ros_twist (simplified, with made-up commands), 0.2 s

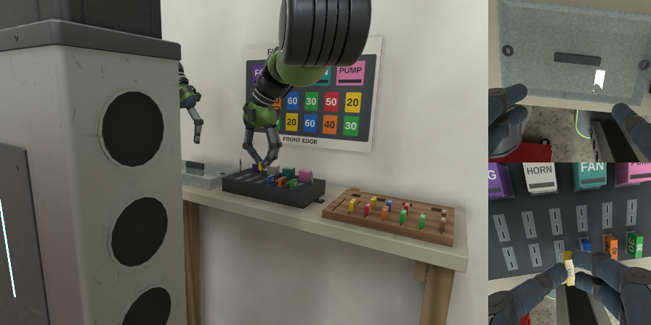R 409 46 947, -1 -11 -99, -2 -99 11, 2, tips 0 -9 143, 12 10 146, -12 10 146. L 405 313 986, 4 1 -100, -1 -100 -1, 80, tips 0 50 145, 12 -48 147, -12 -48 147. Base. Camera -296 -344 1118, 83 52 -22, 54 -84 1

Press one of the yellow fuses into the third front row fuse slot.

right_twist: {linear: {x: 0.000, y: 0.012, z: -0.049}, angular: {x: 0.00, y: 0.00, z: 0.00}}
right_gripper: {position: 0.000}
right_thumb: {thumb_x: 0.000, thumb_y: 0.000, thumb_z: 0.000}
right_index: {index_x: 0.000, index_y: 0.000, index_z: 0.000}
right_middle: {middle_x: 0.000, middle_y: 0.000, middle_z: 0.000}
left_twist: {linear: {x: 0.000, y: 0.000, z: 0.000}, angular: {x: 0.00, y: 0.00, z: 0.00}}
left_gripper: {position: 0.081}
left_thumb: {thumb_x: 0.000, thumb_y: 0.000, thumb_z: 0.000}
left_index: {index_x: 0.000, index_y: 0.000, index_z: 0.000}
left_middle: {middle_x: 0.000, middle_y: 0.000, middle_z: 0.000}
cmd_vel: {linear: {x: 0.000, y: 0.000}, angular: {z: 0.00}}
